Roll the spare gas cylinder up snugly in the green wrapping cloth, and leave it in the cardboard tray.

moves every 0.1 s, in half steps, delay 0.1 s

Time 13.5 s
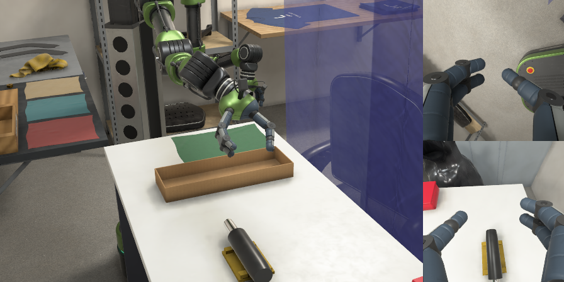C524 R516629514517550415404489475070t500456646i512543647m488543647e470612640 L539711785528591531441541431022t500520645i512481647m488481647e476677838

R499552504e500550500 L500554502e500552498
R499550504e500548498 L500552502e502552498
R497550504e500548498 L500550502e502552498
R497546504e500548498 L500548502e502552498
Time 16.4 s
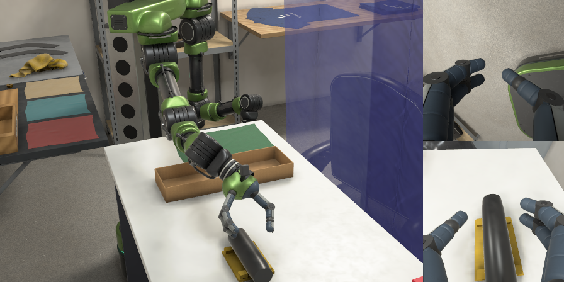C524 R516681515517551416404489474070t500456646i512543647m488543647e470664640 L539761785528591531441541431022t500520645i512481647m488481647e476730838

R489534524529496508500
R489540522525496507500
R488546518519498506500
R492548511
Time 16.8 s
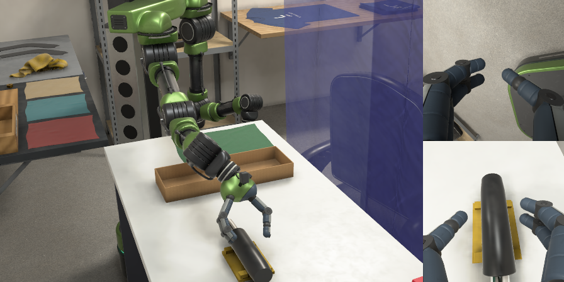C524 R515687518516564425405490470070t500456646i512543647m488543647e469660639 L539761785528591531441541431022t500520645i512481647m488481647e476730838

R493550507
R493544505
R493534503
R496518501
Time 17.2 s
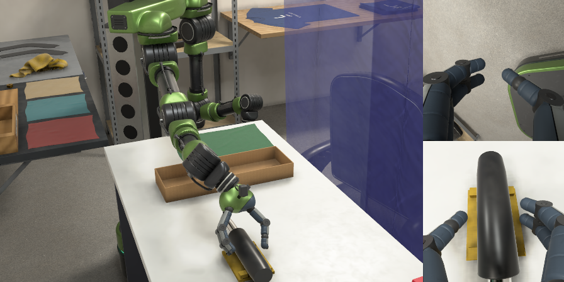C524 R514696519516566427405490470070t500456646i512543647m488543647e469660639 L539761785528591531441541431022t500520645i512481647m488481647e476730838

hold
hold
Rt500504500i500496500m500496500
Rt500512500i500488500m500488500
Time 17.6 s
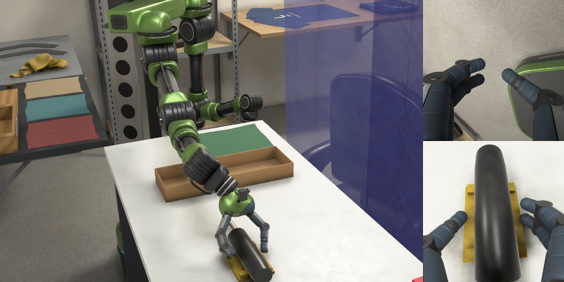C524 R513698519516566427405490470070t500456646i512543647m488543647e469660639 L539761785528591531441541431022t500520645i512481647m488481647e476730838

Rt500512500i500488500m500488500
Rt500512500i500488500m500488500
Rt500502500i500498500m500498500
Rt500509498i500493499m500493499
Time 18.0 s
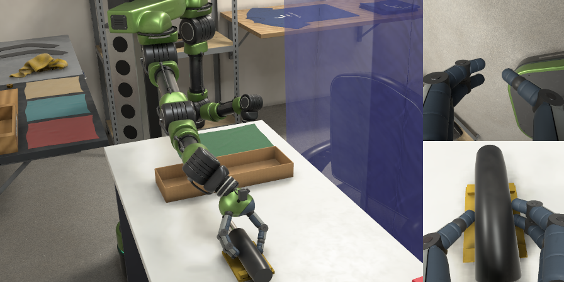C524 R513698519516566427405490470046t500468646i512531647m488531647e469660639 L539761785528591531441541431022t500520645i512481647m488481647e476730838

Rt500518494i500486496m500487496
Rt500524492i500481495m500482495
hold
Rt500523493i500480495m500481495
hold
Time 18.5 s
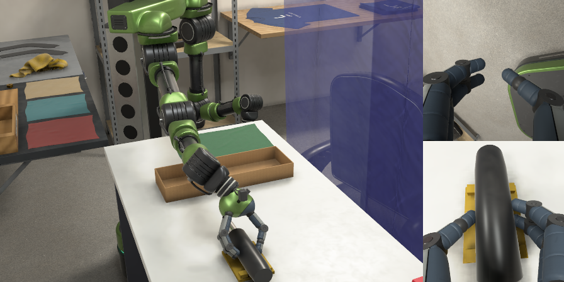C524 R513698519516566427405490470042t500471645i512530646m488530646e469660639 L539761785528591531441541431022t500520645i512481647m488481647e476730838

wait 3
R499492504
hold
hold
R499490506 L500498502
R499484506e500486498 L500492502e502494498
R499476506e500474498 L500482502e502484498
R499464504e500462498 L500472502e500472498
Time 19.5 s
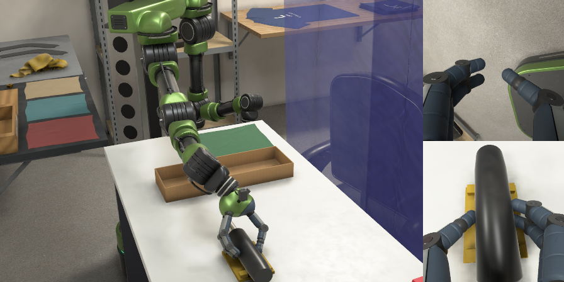C524 R514698519516567427405490470042t500471645i512530646m488530646e469660639 L539761785528591531441542431022t500520645i512481647m488481647e476730838

R499452506e500454498 L497462504e500464498
R497442505e500448498 L497454504e500456498
R496430507e500448500 L497446504e502450498
R496424507e500444500 L500438502e505448495
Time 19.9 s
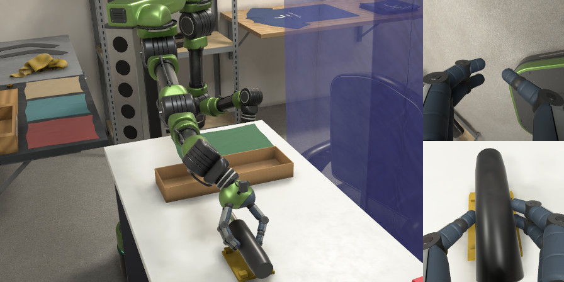C524 R514691518516567427405490470042t500471645i512530647m488530646e469653639 L539754785528591531441542431022t500520645i512481647m488481647e476724838

R498424508e500442500 L500434502e505446495
R499430506e500438498 L500436502e505446495
R499434506e500440498 L500444502e503446496
R497438505e500440498 L500448502e502446498
